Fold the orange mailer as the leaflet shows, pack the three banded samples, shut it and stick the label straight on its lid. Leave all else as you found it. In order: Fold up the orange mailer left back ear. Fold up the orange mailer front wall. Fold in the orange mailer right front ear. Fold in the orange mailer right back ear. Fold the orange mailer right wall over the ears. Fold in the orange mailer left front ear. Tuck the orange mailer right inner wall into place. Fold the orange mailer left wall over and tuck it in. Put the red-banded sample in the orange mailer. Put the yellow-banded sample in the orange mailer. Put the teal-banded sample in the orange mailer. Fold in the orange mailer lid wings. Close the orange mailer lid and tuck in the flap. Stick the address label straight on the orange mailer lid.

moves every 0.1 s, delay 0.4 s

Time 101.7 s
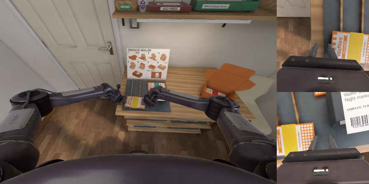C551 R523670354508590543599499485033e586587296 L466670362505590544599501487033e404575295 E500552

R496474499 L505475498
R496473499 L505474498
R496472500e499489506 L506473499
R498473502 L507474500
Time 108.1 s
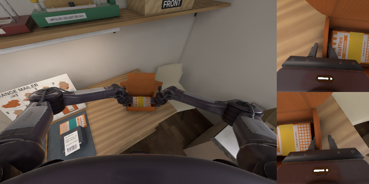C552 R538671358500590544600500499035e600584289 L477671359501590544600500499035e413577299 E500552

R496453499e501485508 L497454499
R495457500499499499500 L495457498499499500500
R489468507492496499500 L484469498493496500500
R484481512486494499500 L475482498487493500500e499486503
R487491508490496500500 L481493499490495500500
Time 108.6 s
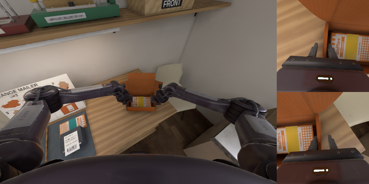C552 R537660358500590544600500499035e601579290 L476660359501590544600500499035e409572299 E500552

L493497499496498500500
hold
hold
R501499499 L501499499
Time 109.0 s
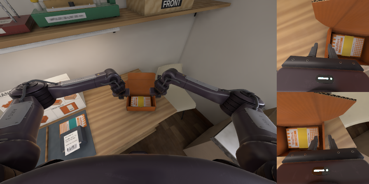C552 R532648362499595532600500505035e593575298 L469648359498594533600500505035e407566300 E500552

hold
B500503503
B499512513
B497524527
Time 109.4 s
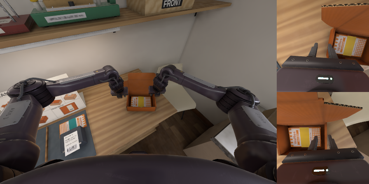C551 R532648362498595531600500505035e593575298 L469648358498595531600500506035e407566300 E500552

R495498498500500499500 B494535541
B492544552
B491552560
R499498498 B491556564
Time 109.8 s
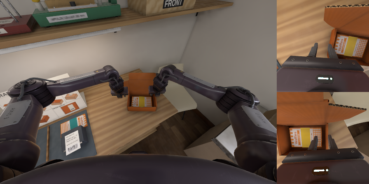C552 R531649362498595531600501505035e588575298 L468648358497595531600501506035e402566298 E500552

B491557566
B491555564
B491550559
B492543551
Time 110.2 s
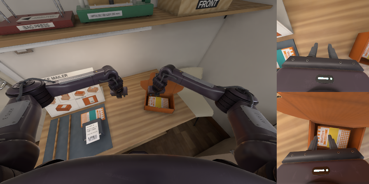C552 R531648362499595531600500505035e588575300 L468648358498595531600500506035e402566297 E500552

B494534540
B497524527
B499511513
hold
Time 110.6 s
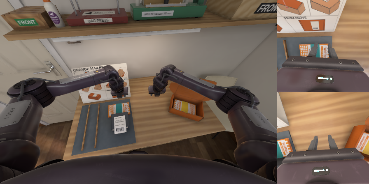C552 R532648361499595531600499505035e591575299 L469648358498595531600500506035e405566297 E500552

hold
hold
hold
hold
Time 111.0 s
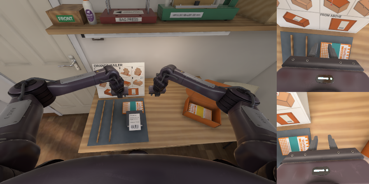C551 R533648362499595531600499505035e596575298 L470648358499595531600499506035e411566301 E500552

hold
hold
hold
hold
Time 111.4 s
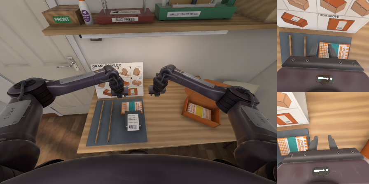C552 R532648362499595531600500505035e593575298 L469648358498595531600500506035e407566300 E500552

R483502497497500500500 L484502497497500500500
R466506493493500500500e467493519 L468506493493500500500
R466510487492499499500e468487519 L467511487492500499500
R478514481493500499500e479493511 L477516480492500499500
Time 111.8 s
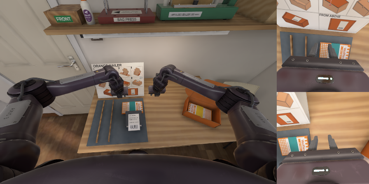C552 R532648362499595531600500505035e593575298 L469648358498595531600500506035e408566300 E500552

R491520472493500500500e491498504 L491520471493501500500
R501522468493500500500e498502500 L501521468494500500500
R504514479496500500500 L503513479496500500500
L501504493
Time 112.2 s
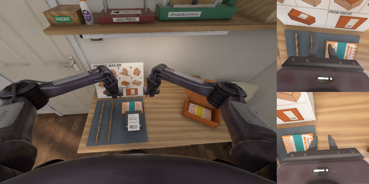C552 R521652358499598522600499506035e583572304 L458652354499598522600500506035e402567295 E500552

L500500499
R499499499
R500501498 L500501499
R500513498 L501513499
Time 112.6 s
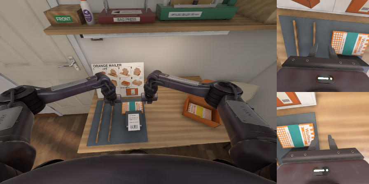C551 R519659349500599515600499506035e582573304 L457659345499599514600500505035e399570294 E500552

R500525499 L501525500
R500525500 L501525500
R501519500 L501519500
R501515499 L500514499
